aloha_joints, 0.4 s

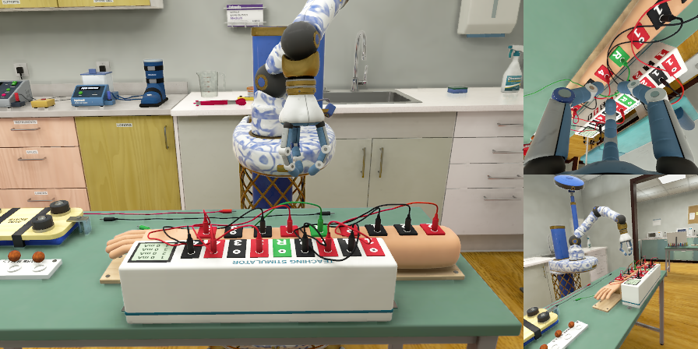R joints -48 41 -61 99 -135 -56 140, 567 50 1024, 17 2 -98, 96 21 17, 25, tips 0 -20 147, 18 10 147, -18 10 147. Torso joints 581. Base. Camera 1356 -24 1297, -94 -1 -34, -1 100 -2
[-0.845, 0.710, -1.066, 1.730, -2.352, -0.977, 2.437, 0.17, 0.000, -0.020, 0.147, 0.018, 0.010, 0.147, -0.018, 0.010, 0.147, 0.581, 0.000, 0.000, 0.000]

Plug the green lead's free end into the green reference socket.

[-0.690, 0.715, -0.965, 1.831, -2.121, -0.653, 1.977, 0.17, 0.000, -0.020, 0.147, 0.018, 0.010, 0.147, -0.018, 0.010, 0.147, 0.581, 0.000, 0.000, 0.000]
